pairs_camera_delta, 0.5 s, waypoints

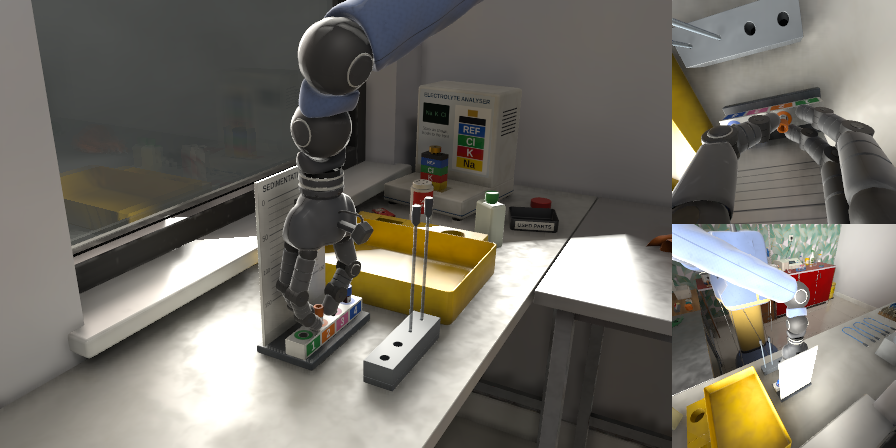R -21 118 911, -1 91 41, -73 27 -62, 12, tips 0 -16 177, 15 25 178, -15 12 178. Camera 500, -1 -94 -35

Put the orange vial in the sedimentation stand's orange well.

position x=+4 y=-18 z=-7 grip=+9 thumb thumb_x=+0 thumb_y=-5 thumb_z=+0 index index_x=+0 index_y=+5 index_z=+0 middle middle_x=+0 middle_y=+5 middle_z=+0
